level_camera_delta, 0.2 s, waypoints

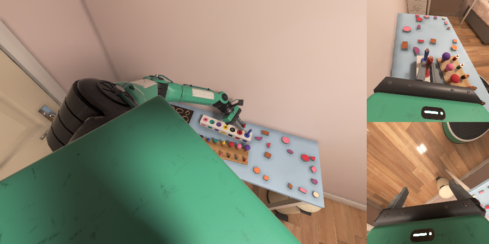R 623 608 -293, 0 100 0, -62 0 79, 110. L 328 765 458, 67 57 -47, -58 0 -82, 12. Base. Head 52 57. Camera 863, 0 84 54, 100 0 0

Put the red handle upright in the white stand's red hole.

R500500500 L500520500500500500488 B500500500
